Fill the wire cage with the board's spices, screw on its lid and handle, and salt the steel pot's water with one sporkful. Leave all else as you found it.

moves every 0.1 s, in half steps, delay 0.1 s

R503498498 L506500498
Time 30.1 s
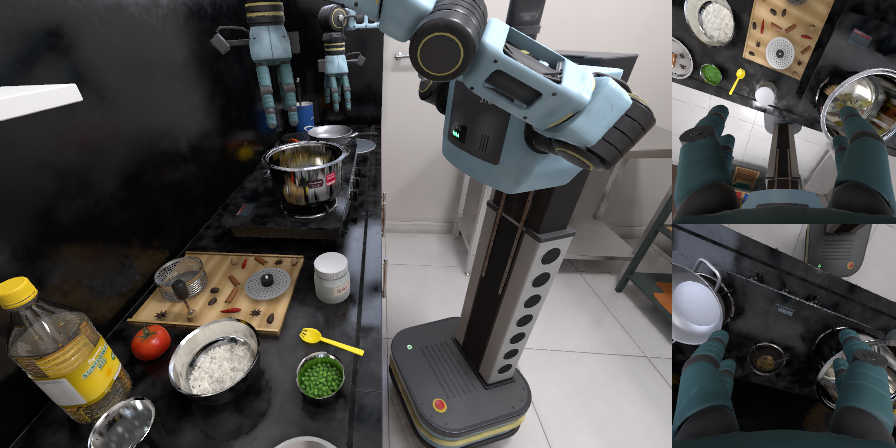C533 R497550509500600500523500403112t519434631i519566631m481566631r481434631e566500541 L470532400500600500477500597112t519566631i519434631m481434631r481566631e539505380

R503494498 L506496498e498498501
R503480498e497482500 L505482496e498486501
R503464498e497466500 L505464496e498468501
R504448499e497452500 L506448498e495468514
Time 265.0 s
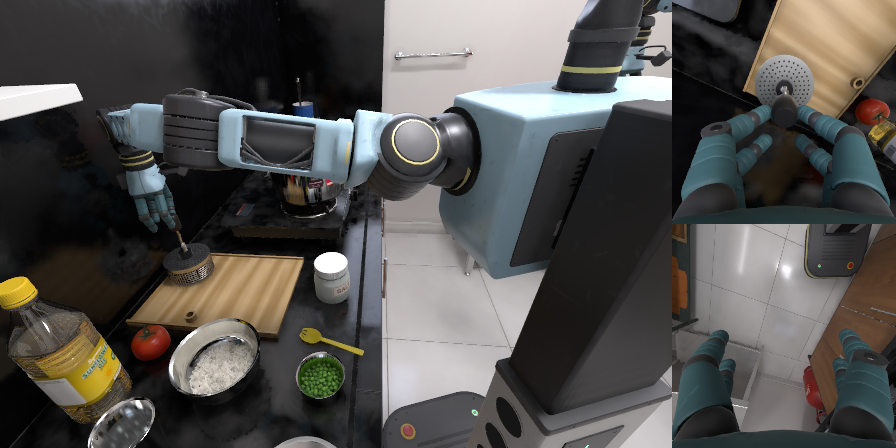C533 R660550449500600500402500478112t519434631i519566631m481566631r481434631e691501379 L392590405500600500534500406023t519520631i519480631m481479631r481519631e451529356

Lt500494498i500509497m500507498r500493498
Lt500482494i500524490m500520491r500479490
Lt500473488i500536479m500532481r500467480
L502498499500506500500t500472487i500539476m500530480r500469479
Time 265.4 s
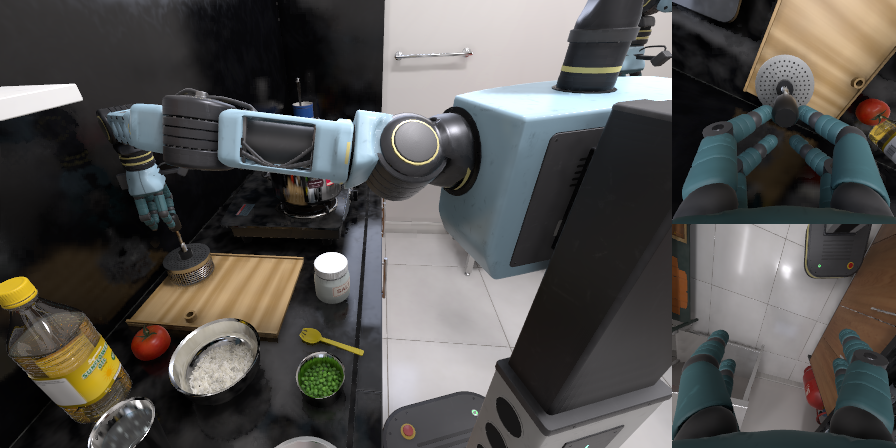C533 R660550449500600500402500478112t519434631i519566631m481566631r481434631e691501379 L392590405500600500534500406021t519520631i519482631m481488629r481511629e451529356

L501502504500528500500t500474487i500538477m500522485r500478485
L502504509500558500500t500476489i500536479m500520487r500480487
L502504513500592500500t499477490i500535481m500519489r500481489
L503506518500616500500i500534481r500482489
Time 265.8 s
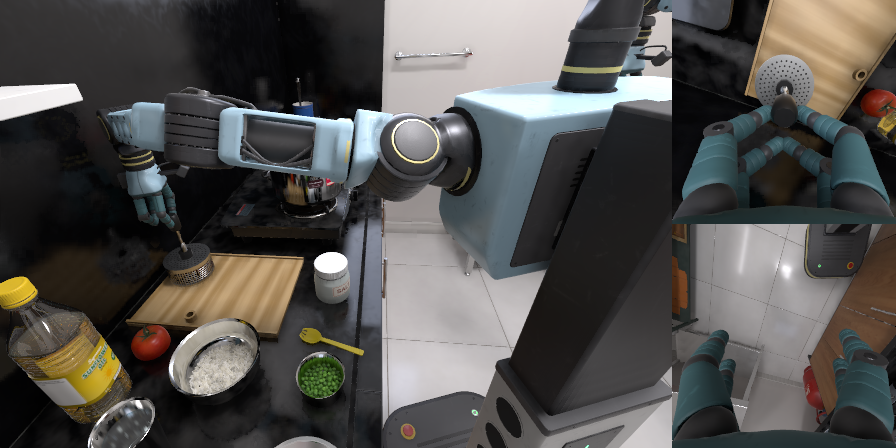C533 R660550449500600500402500478112t519434631i519566631m481566631r481434631e691501379 L392590405500600500518500402019t519518630i519482631m481494626r481504626e451528357

L506506518500630500500t500478490i500533482m500518489
L510504517498634501500t500478491m500518490r500483490
L515504514498634501500i500532483m500517490e499504498
L518504511500634500500t500479491e497510490
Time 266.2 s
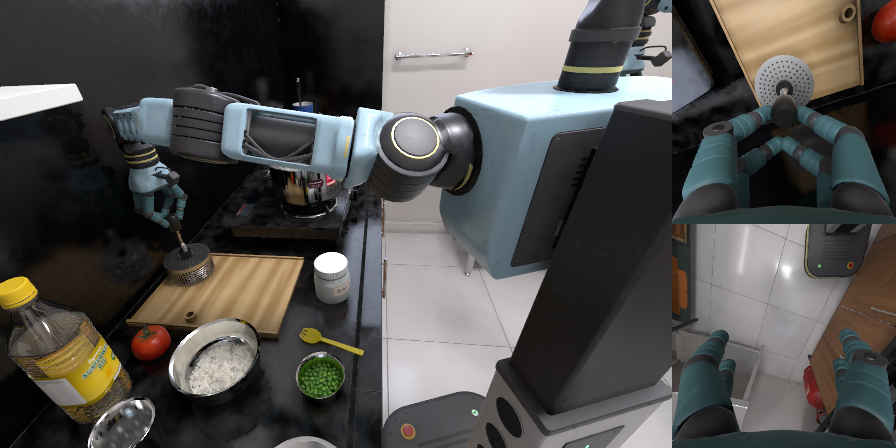C533 R660550449500600500402500478112t519434631i519566631m481566631r481434631e691501379 L393590409500600500445500417020t518518630i519482631m481494627r481504626e451528361

L519504506500634500500r500484490e497508482
L521504502500634500500
L520504497501636502500
L520504493500636500500i500531484m500516491r500484491
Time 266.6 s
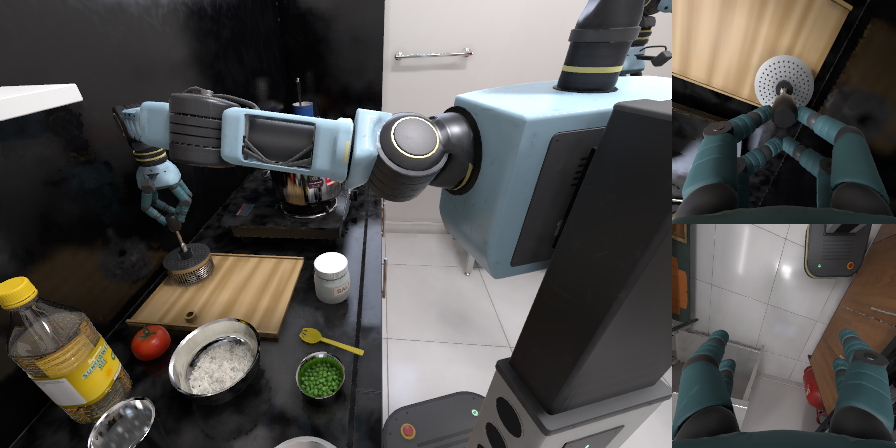C533 R660550449500600500402500478112t519434631i519566631m481566631r481434631e691501379 L396590411500600500401500486020t518518630i519482631m481494627r481504626e451529359

L519504488500636500500
L516506485500634500500
L514504482502634499500
L510504480502634499500
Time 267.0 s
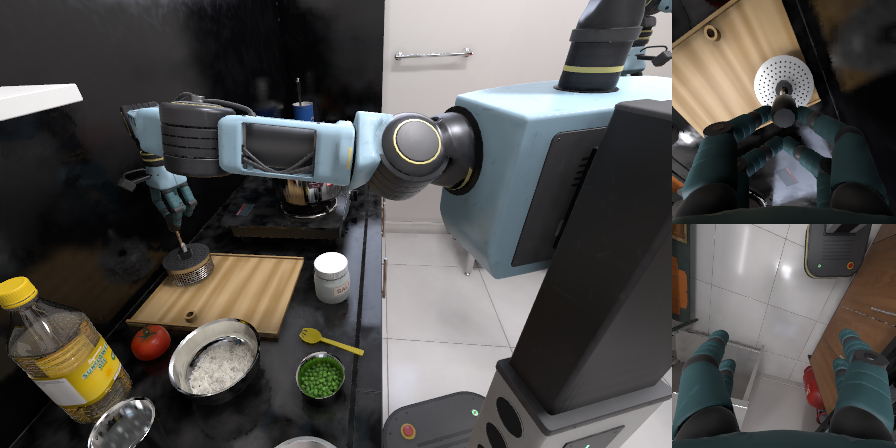C533 R660550449500600500402500478112t519434631i519566631m481566631r481434631e691501379 L400590410500600500425500566020t518518630i519482631m481494627r481504627e450530353

L505506476500636500500
L502506476500636500500t500480492i499531484r500485491
L498506477500636500500
L493504478499634498500
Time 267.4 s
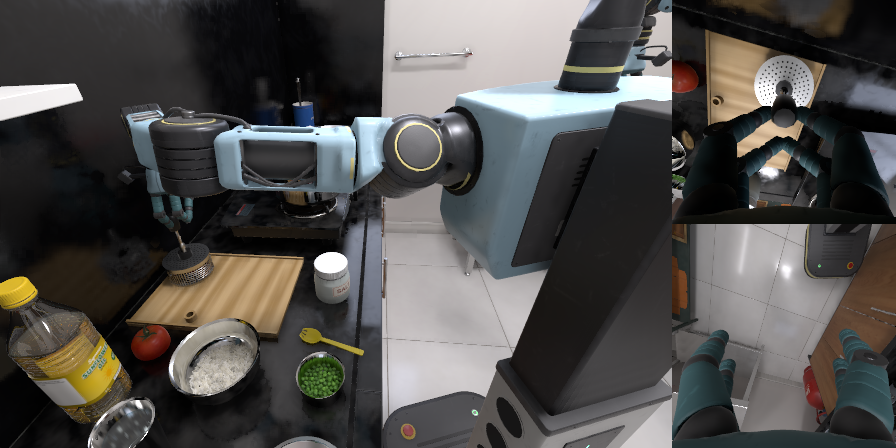C533 R660550449500600500402500478112t519434631i519566631m481566631r481434631e691501379 L401590406499600500500500600020t518518630i519482631m481493627r481504627e450534347

L488504481499634498500
L485506484499634498500
L482506486500636500500
L482506489500636500500i499531484e499498506
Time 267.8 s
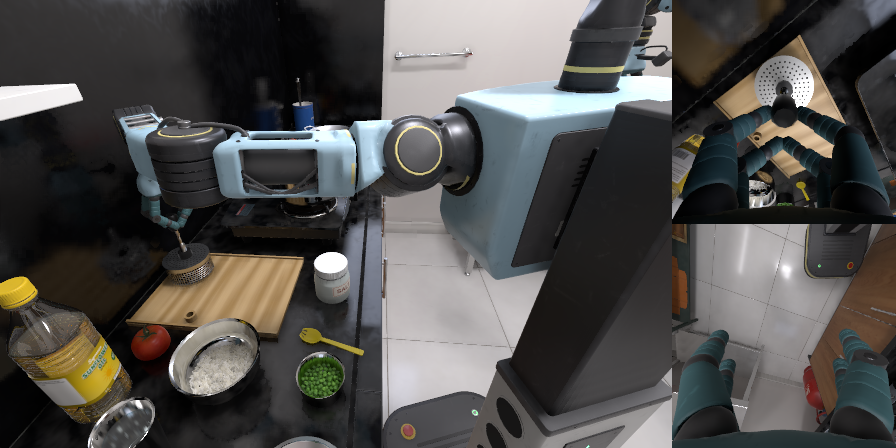C533 R660550449500600500402500478112t519434631i519566631m481566631r481434631e691501379 L399590403499600500575500566020t518518630i519482631m481494627r481504627e450536346

L481506494499636498500i499531484e498494514
L480506500499632498500i499531484e500488523
L482506503499616498500i499531484
L488506504500594500500t500485495i499524490m500512494r500488494
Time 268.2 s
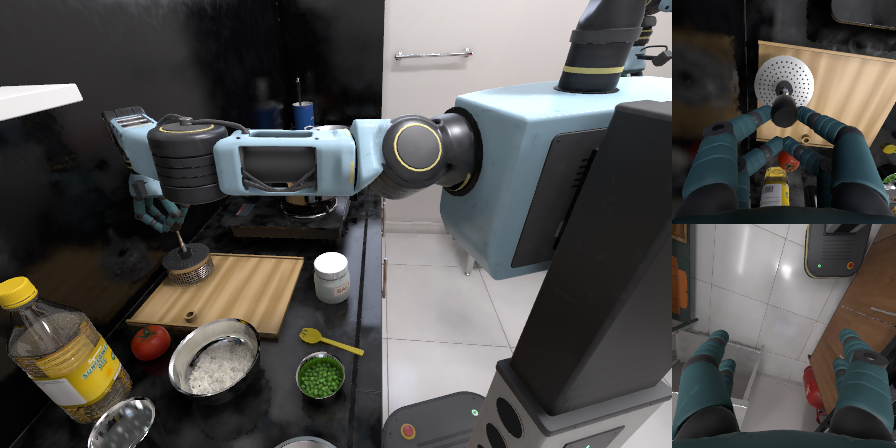C533 R660550449500600500402500478112t519434631i519566631m481566631r481434631e691501379 L396590402500600500599500487020t518518630i519482631m481494627r481504627e450535348

L492506503498558501500t500495498i500508497m500504498r500496498
Lt500501500i500499500m500499500r500501500
Lt500503500i500497500m500497500r500503500
L502504499t500505500i500495500m500495500r500505500
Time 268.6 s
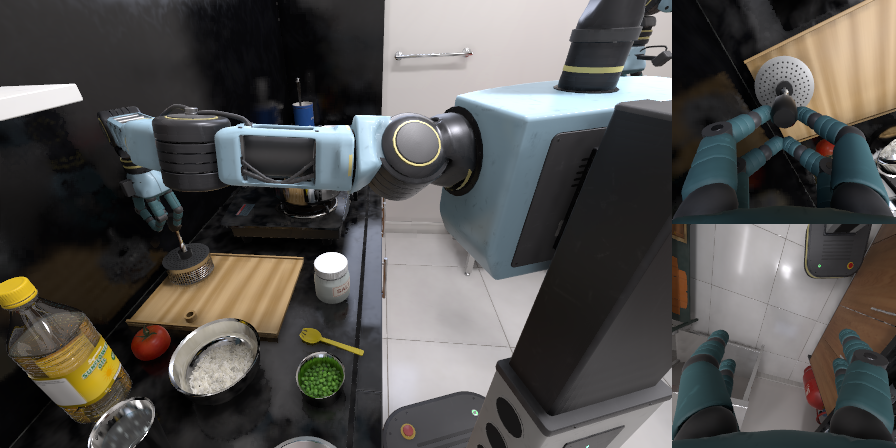C533 R660550449500600500402500478112t519434631i519566631m481566631r481434631e691501379 L394591402500600501585501447022t518519630i519481631m481492627r481505627e450533350

Lt500508500i500494500m500488502r500514502
Lm500487503r500516503
Lt500502501i500497500m500488503r500514503
L502496496500496500500i500499500r500509502
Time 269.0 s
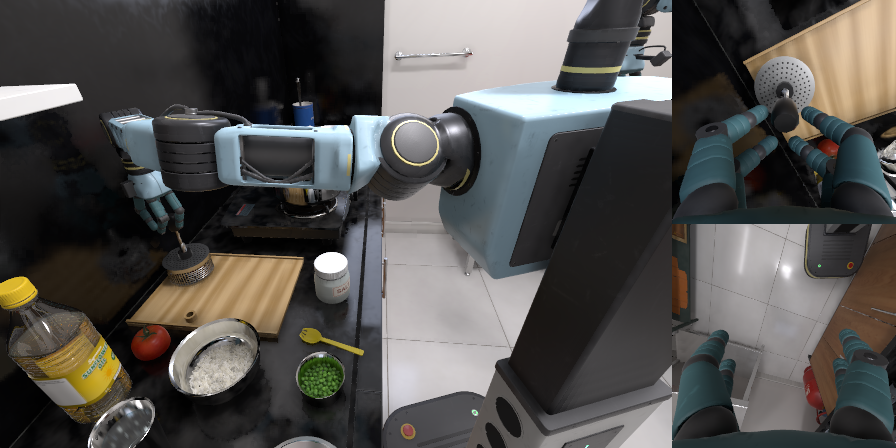C533 R660550449500600500402500478112t519434631i519566631m481566631r481434631e691501379 L394591403500600500585500447035t518527630i519475631m481483629r481516629e450533350

L506494495500472500500m500495501
L511492494500442500500r500503501
L516494495500408500500
L521496494500386500500
